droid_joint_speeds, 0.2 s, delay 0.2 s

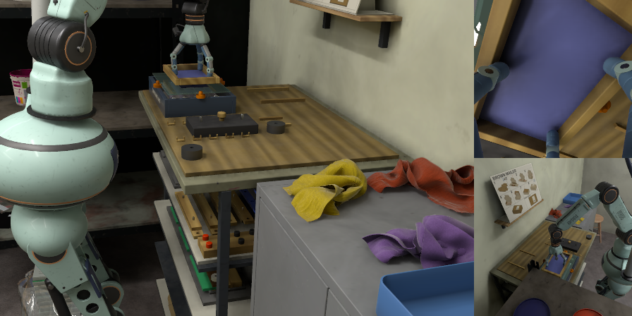R joints -39 27 101 -4 49 41, 390 311 116, -1 0 -100, 100 -1 -1, 119, tips 0 -62 147, 61 34 148, -62 35 147. Torso joints 315. Base. Camera -3 -1356 495, 29 88 -37, 95 -30 3

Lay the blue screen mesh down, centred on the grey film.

[0.00, 0.05, 0.01, 0.00, -0.06, 0.01, 0.00, 0.000, 0.000, 0.000, 0.000, 0.000, 0.000, 0.000, 0.000, 0.000, 0.000, 0.000, 0.000, 0.00]
